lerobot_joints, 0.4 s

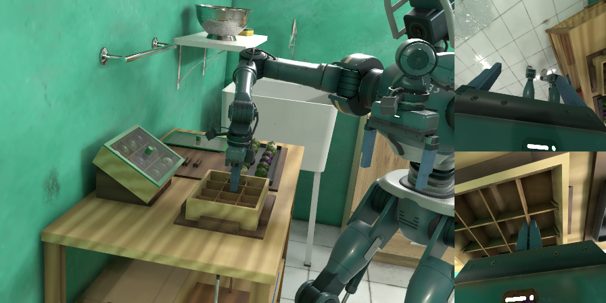R joints 99 58 -115 109 -91 72 -81, 426 -277 809, 0 0 -100, -76 -65 0, 2. L joints 111 45 -93 92 -74 101 -131, 476 223 1030, 0 0 -100, 0 -100 0, 110. Torso joints 315. Base. Camera 1286 724 1318, -61 -74 -30, -79 61 9
{"right_j1.pos": 98.7, "right_j2.pos": 58.2, "right_j3.pos": -114.7, "right_j4.pos": 109.0, "right_j5.pos": -91.1, "right_j6.pos": 72.3, "right_j7.pos": -81.0, "right_grip.pos": 2, "left_j1.pos": 111.1, "left_j2.pos": 44.5, "left_j3.pos": -92.8, "left_j4.pos": 92.4, "left_j5.pos": -74.3, "left_j6.pos": 101.2, "left_j7.pos": -130.8, "left_grip.pos": 100, "t1.pos": 315.4, "forward.pos": 0.0, "left.pos": 0.0, "turn_left.pos": 0.0}

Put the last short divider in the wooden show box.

{"right_j1.pos": 98.1, "right_j2.pos": 58.1, "right_j3.pos": -114.8, "right_j4.pos": 108.8, "right_j5.pos": -91.5, "right_j6.pos": 71.8, "right_j7.pos": -80.9, "right_grip.pos": 0, "left_j1.pos": 111.1, "left_j2.pos": 44.5, "left_j3.pos": -92.8, "left_j4.pos": 92.4, "left_j5.pos": -74.3, "left_j6.pos": 101.2, "left_j7.pos": -130.9, "left_grip.pos": 100, "t1.pos": 315.3, "forward.pos": -0.1, "left.pos": -0.1, "turn_left.pos": 0.0}
